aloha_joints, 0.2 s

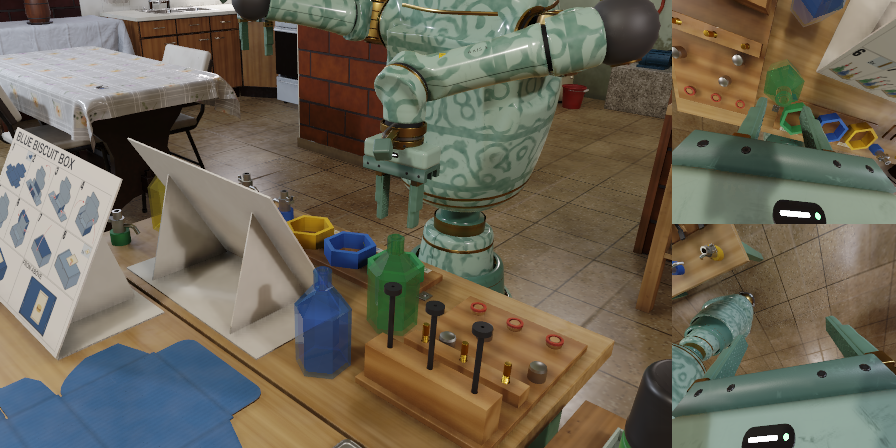R joints 107 13 72 112 31 126 8, 210 -579 346, 0 0 -100, 0 -100 0, 110. L joints 117 49 -119 109 122 -85 93, 468 246 206, 1 -1 -100, 22 -98 1, 47. Torso joints 317. Base. Camera 1096 867 590, -57 -71 -42, -78 63 1
[2.042, 0.850, -2.079, 1.896, 2.133, -1.486, 1.624, 0.42, 1.869, 0.232, 1.262, 1.955, 0.544, 2.195, 0.133, 1.00, 0.317, 0.000, 0.000, 0.000]

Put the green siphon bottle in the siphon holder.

[2.030, 0.847, -2.079, 1.891, 2.128, -1.481, 1.616, 0.42, 1.869, 0.233, 1.261, 1.954, 0.544, 2.195, 0.133, 1.00, 0.317, 0.000, 0.000, 0.000]
